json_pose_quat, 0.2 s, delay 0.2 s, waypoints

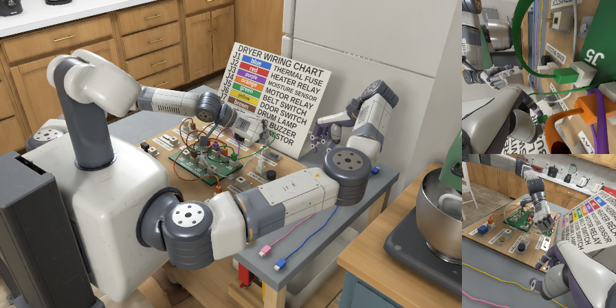R 617 -224 124, -34 5 -94, 14 99 0, 10, tips 15 29 124, 16 64 126, 6 43 74, -10 40 66, -22 39 60. L 649 -8 66, 76 -11 -64, 14 99 -1, 4, tips 16 -33 125, 16 -60 125, 7 -44 65, -10 -42 58, -21 -41 53. Base. Camera -304 -610 789, 65 50 -57, 60 -80 -2
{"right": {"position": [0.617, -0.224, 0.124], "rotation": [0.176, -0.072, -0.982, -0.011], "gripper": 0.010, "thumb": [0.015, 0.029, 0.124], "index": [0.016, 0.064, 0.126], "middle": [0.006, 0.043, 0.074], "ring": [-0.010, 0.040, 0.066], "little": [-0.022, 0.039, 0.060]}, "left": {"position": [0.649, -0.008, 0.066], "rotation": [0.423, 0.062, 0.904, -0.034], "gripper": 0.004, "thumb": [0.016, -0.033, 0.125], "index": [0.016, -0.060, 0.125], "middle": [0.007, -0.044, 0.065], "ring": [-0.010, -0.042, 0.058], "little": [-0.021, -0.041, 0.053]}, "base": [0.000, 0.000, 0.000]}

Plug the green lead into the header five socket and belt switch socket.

{"right": {"position": [0.617, -0.225, 0.124], "rotation": [0.171, -0.072, -0.983, -0.009], "thumb": [0.016, 0.030, 0.124], "middle": [0.006, 0.044, 0.073], "little": [-0.021, 0.039, 0.060]}, "left": {"position": [0.650, -0.008, 0.058], "rotation": [0.425, 0.059, 0.903, -0.033], "gripper": 0.000, "thumb": [0.016, -0.039, 0.123], "index": [0.016, -0.055, 0.124]}, "base": [0.000, 0.001, 0.000]}
